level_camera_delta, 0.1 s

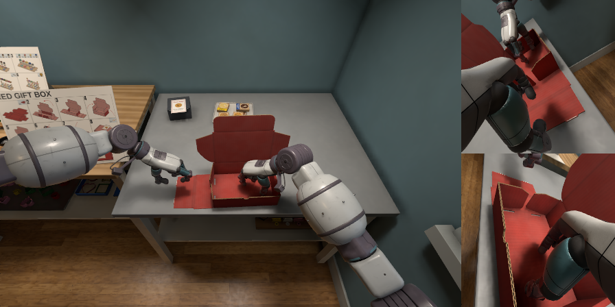R 88 717 466, 1 100 0, -85 1 53, 38, tips 21 18 154, 22 98 155, 8 54 93. L -211 679 465, 8 100 1, -100 8 -5, 26, tips 24 -26 133, 25 -91 135, 8 -54 93. Base. Head 0 48. Camera 747, 0 74 67, 100 0 0

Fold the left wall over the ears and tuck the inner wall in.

R500515499500500500501t500500500i500500500m500501500 L500501499500500499500t500500500i500501500m500500499 B500500500
